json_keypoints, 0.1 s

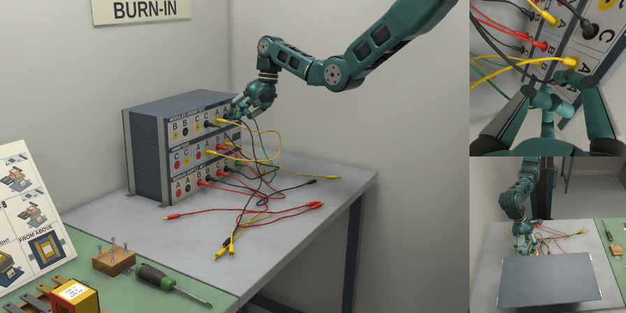R 671 -86 1060, 64 13 -75, 77 -11 64, 30, tips 0 30 106, 17 10 152, -18 10 152. Base. Camera -145 1079 1441, 55 -77 -34, -82 -58 -1
{"arm": {"points": [593.7, -101.9, 1150.2, 651.9, -83.0, 1044.0, 690.1, -88.3, 1075.6], "thumb": [0.0, 29.6, 106.0], "index": [17.2, 9.9, 152.0], "middle": [-17.5, 10.1, 152.2]}, "base": [0.0, 0.0, 0.000]}

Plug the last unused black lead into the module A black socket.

{"arm": {"points": [595.0, -102.0, 1149.3, 653.0, -83.2, 1043.0, 691.2, -88.5, 1074.6], "thumb": [0.0, 29.5, 106.1], "index": [17.3, 10.3, 151.2], "middle": [-17.9, 9.6, 151.5]}}
